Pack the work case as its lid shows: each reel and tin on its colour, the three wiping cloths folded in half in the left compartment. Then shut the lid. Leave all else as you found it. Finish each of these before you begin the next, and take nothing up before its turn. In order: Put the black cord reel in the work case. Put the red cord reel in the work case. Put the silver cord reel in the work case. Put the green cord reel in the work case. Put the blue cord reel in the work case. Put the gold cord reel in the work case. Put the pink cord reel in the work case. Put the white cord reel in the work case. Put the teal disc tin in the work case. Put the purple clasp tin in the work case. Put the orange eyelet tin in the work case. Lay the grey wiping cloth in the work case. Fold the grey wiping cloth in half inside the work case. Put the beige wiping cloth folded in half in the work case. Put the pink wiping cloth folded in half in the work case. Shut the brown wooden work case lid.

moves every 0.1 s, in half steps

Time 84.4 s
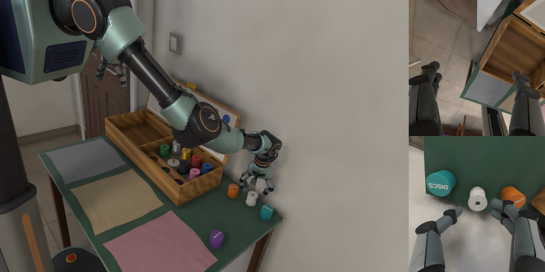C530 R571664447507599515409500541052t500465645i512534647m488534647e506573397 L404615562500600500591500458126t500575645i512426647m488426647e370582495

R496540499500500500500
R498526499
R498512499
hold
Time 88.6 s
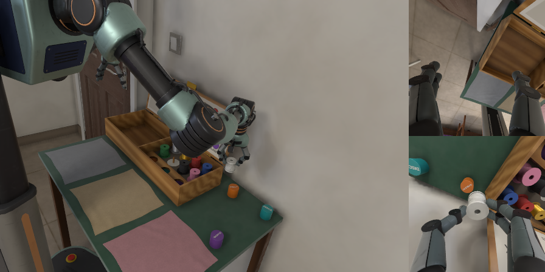C530 R543639460505599516404500528031t500475645i512524646m488523647e506567380 L404615562500600500591500458126t500575645i512426647m488426647e370582495

R410498541500486500500
R412498542502488501500
R407498542502486501500
R407498542500486500500
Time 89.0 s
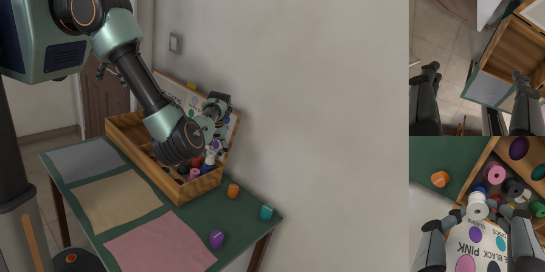C530 R524640469503598517402500518031t500475645i512524646m488523647e496578383 L404615562500600500591500458126t500575645i512426647m488426647e370582495

R409498543500486500500
R411496544500486500500
R412498542500488500500
R412498542500488500500
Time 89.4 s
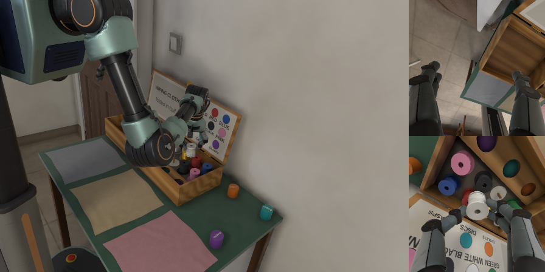C530 R505640478502598518400500508031t500475645i512524646m488523647e479590392 L404615562500600500591500458126t500575645i512426647m488426647e370582495

R417500539500486500500
R423506535500486500500
R444522524
R467534513
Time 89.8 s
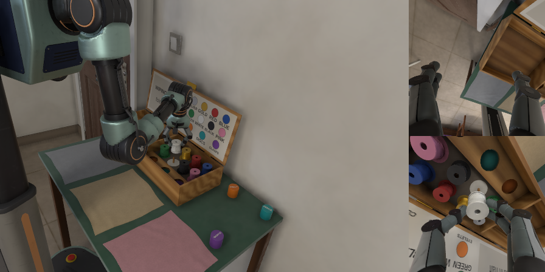C530 R491643485501598517400500501031t500475645i512524646m488523647e460597402 L404615563500600500591500458126t500575645i512426647m488426647e370582495

R486534503
R496524499
R499512497
hold
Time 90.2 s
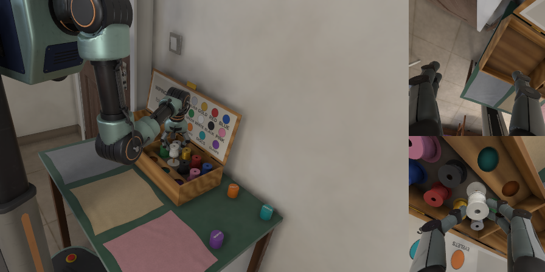C530 R490648485500598517400500501031t500475645i512524646m488523647e457597403 L404615562500600500591500458126t500575645i512426647m488426647e370582495

hold
hold
R501504498
R503510499
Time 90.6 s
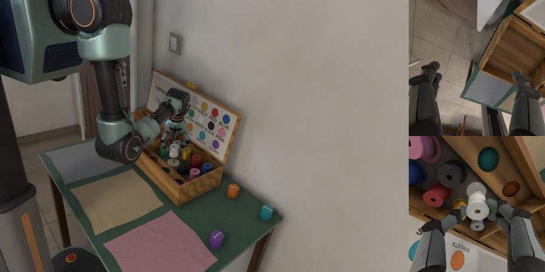C530 R490649485501598517400500501031t500475645i512524646m488523647e457597402 L404615562500600500591500458126t500575645i512426647m488426647e370582495

R503512499
R500512500
R498510499
R498510499
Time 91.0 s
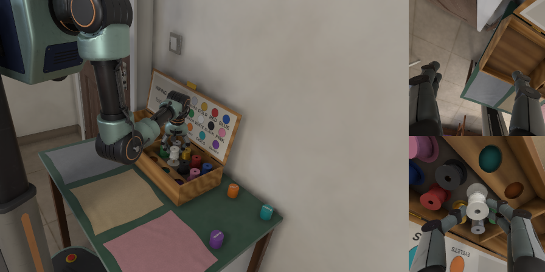C530 R490651486500598517400500501031t500475645i512524646m488523647e457597403 L404615562500600500591500458126t500575645i512426647m488426647e370582495

R499512497
R499514497
R498516499
R498518499
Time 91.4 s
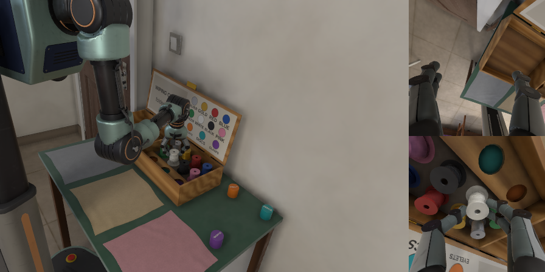C530 R490655486500598517400500501031t500475645i512524646m488523647e457597403 L404615562500600500591500458126t500575645i512426647m488426647e370582495

R500518500
R499516497
R499508497
hold
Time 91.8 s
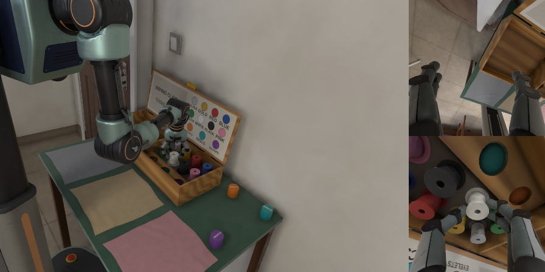C530 R490658486500598518400500501031t500475645i512524646m488523647e456597403 L404615562500600500591500458126t500575645i512426647m488426647e370582495

hold
Rt500505499i500496499m500495499
Rt500499500i500499500m500499500
Rt500499500i500502500m500502500
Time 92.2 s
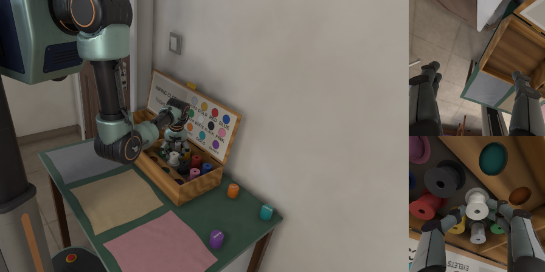C530 R490658486500598518400500501033t500473645i512524647m488523647e456597403 L404615562500600500591500458126t500575645i512426647m488426647e370582495

Rt500498500i500503500m500503500
Rt500497500i500504500m500504500
Rt500494500i500506500m500507500
Rt500495500
Rt500497500
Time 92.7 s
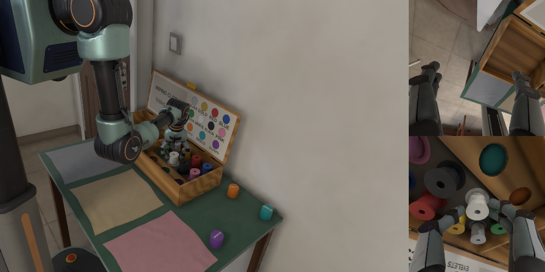C530 R490658485500598517400500501043t500469645i512529647m488529647e456597403 L404615562500600500591500458126t500575645i512426647m488426647e370582495

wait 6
R500500500
hold
hold
R499498497
hold
R499496497t500496500i500504500m500504499
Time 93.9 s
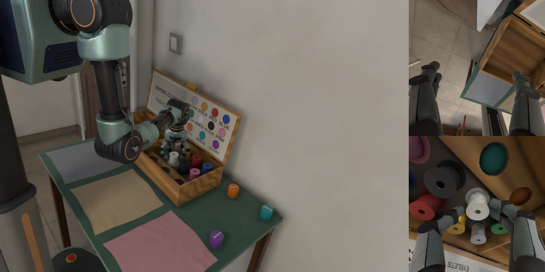C530 R490658486500598517400500501047t500468645i512531647m488532647e457597403 L404615562500600500591500458126t500575645i512426647m488426647e370582495

R499486497t500494500i500506500m500505499
R499472497t500495500i500505500m500505500
R504456495
R514446490
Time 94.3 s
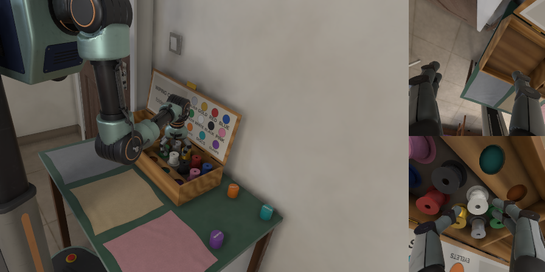C530 R491653485501598518400501501057t500462645i512536647m488537647e458597402 L404615562500600500591500458126t500575645i512426647m488426647e370582495

R540458474500508500500
R570472456500516500500
R584484446502518501500
R589486446502518501500
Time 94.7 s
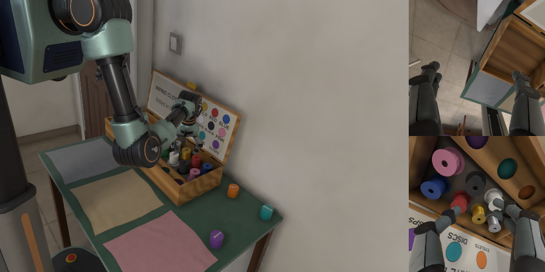C530 R504646478502598518401501510058t500462645i512537647m488537647e474592393 L404615562500600500591500458126t500575645i512426647m488426647e370582495

R588488443500520500500
R587490445501522498500
R587496445503524499500
R584498446502524501500
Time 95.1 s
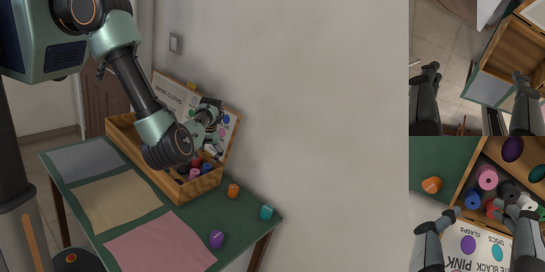C530 R521645467505598518403501524058t500462645i512537647m488537647e492580381 L404615562500600500591500458126t500575645i512426647m488426647e370582495

R588500443500526500500
R589500446501526498500
R587500445501524498500
R588498443503526499500
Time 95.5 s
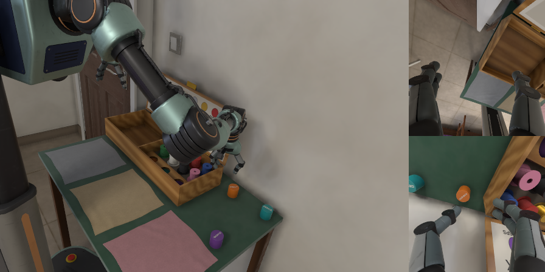C530 R541645456508598517409500542058t500462645i512537647m488537647e504567375 L404615562500600500591500458126t500575645i512426647m488426647e370582495

R588498443503526499500
R587498445501524498500
R586500447500524500500
R586500447501526498500
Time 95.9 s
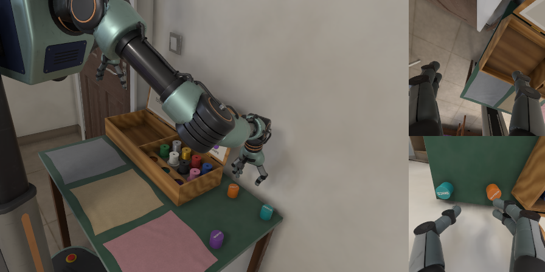C530 R563646443512598516420500560058t500462645i512537647m488537647e510559375 L404615562500600500591500458126t500575645i512426647m488426647e370582495

R582504447501528498500
R571510454501526498500
R556530464501518498500
R540548472
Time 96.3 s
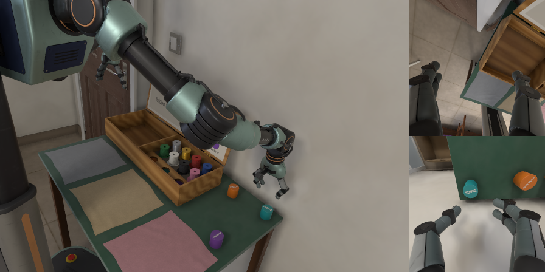C530 R580649433515598514432499574058t500462645i512537647m488537647e511562381 L404615562500600500591500458126t500575645i512426647m488426647e370582495

R518560485
R506562496
R498560499
R496554500
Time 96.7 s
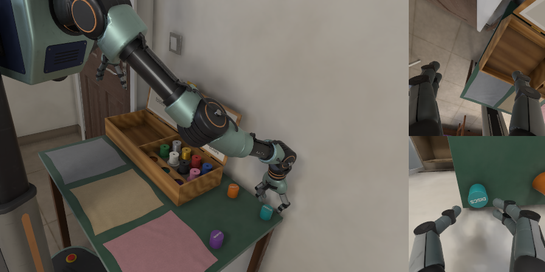C530 R583662431515598515433499574058t500462645i512537647m488537647e509569394 L404615562500600500591500458126t500575645i512426647m488426647e370582495

R496540500
R496524500
R496512499
hold
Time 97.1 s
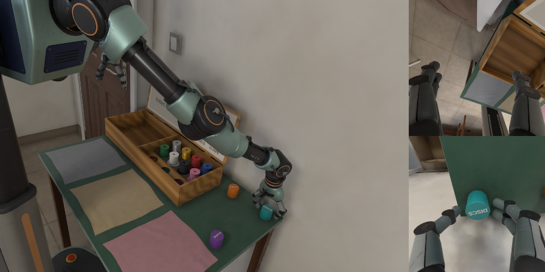C530 R583670431515598514432500574058t500462645i512537647m488537647e509571403 L404615562500600500591500458126t500575645i512426647m488426647e370582495

hold
hold
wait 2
R496494499
hold
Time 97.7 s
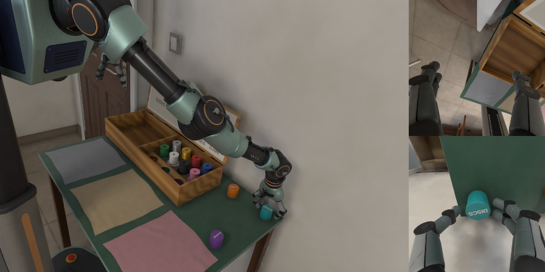C530 R583670431515598514433500574058t500462645i512537647m488537647e509571403 L404615562500600500591500458126t500575645i512426647m488426647e370582495

hold
hold
Rt500504500i500496500m500496500
Rt500505500i500495500m500495500
Rt500505500i500495500m500495500
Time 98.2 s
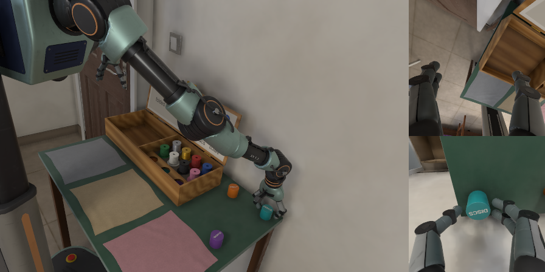C530 R583670431515598514433500574055t500464645i512535647m488536647e509571402 L404615562500600500591500458126t500575645i512426647m488426647e370582495

Rt500505500i500495500m500495500
Rt500505500i500495500m500494500
Rt500505500i500495500m500494500
Rt500505500i500495500m500494500
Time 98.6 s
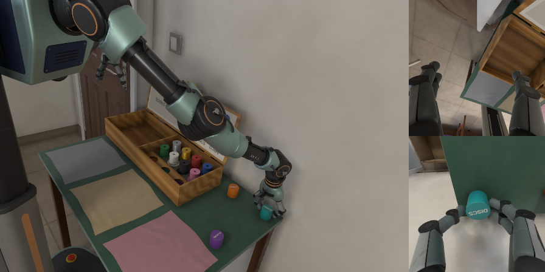C530 R583670431515598514433500574041t500470646i512529647m488528647e509571402 L404615562500600500591500458126t500575645i512426647m488426647e370582495

Rt500505500i500495500m500494500
Rt500501500i500498500m500494500
Ri500500499m500494500
Rt500504499i500497499m500497499
Rt500509498i500494499m500496498
